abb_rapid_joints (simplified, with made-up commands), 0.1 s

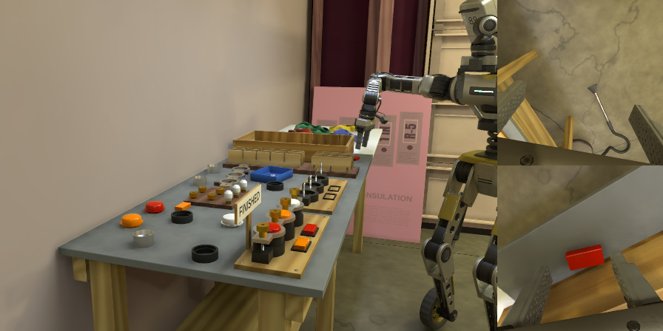R joints 113 80 -124 120 -100 81 -71, 359 -379 68, 5 -13 -99, 94 35 0, 63. L joints 131 32 -112 80 -57 98 -137, 471 181 320, 0 0 -100, 0 100 0, 110. Torso joints 411. Base. Camera 1845 959 417, -54 -81 -22, -83 55 0
T_ROB_R: MoveAbsJ [113.5,80.3,-123.8,119.8,-99.5,81.4,-70.7], v10, fine, tool0;
T_ROB_R: g_MoveTo 62.9;
T_ROB_L: MoveAbsJ [130.8,32.0,-112.1,79.9,-57.0,97.6,-136.5], v10, fine, tool0;
T_ROB_L: g_MoveTo 110.0;
Set_torso [410.9];
Set_base [0.0,0.0,0.0];

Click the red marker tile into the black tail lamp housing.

T_ROB_R: MoveAbsJ [113.2,80.1,-123.9,119.4,-99.6,81.0,-70.9], v20, fine, tool0;
